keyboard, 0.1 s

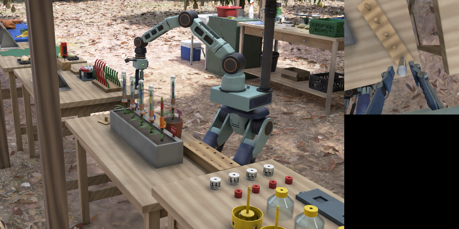R -203 681 2626, -7 100 -4, -47 0 88, 44. Camera 1550, 0 31 95, 100 -1 0

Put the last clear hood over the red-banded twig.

> x22
